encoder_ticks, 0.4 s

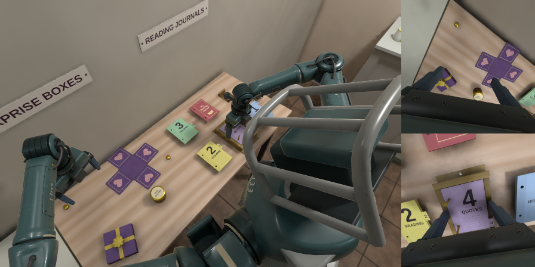R joints 103 47 -110 117 -87 77 -122, 399 -181 45, 0 0 -100, 17 -98 0, 91. L joints 131 63 -125 89 -73 93 -129, 461 410 185, 1 0 -100, 50 -87 0, 110. Torso joints 299. Base. Camera 33 274 822, 46 -34 -82, -60 -80 -1
3224,2585,797,3380,1063,2927,659,91,3543,2767,631,3061,1218,3109,580,110,299,0,0,2048

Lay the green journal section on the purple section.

3254,2587,822,3380,1101,2962,654,91,3543,2767,631,3061,1218,3109,580,110,299,0,0,2048
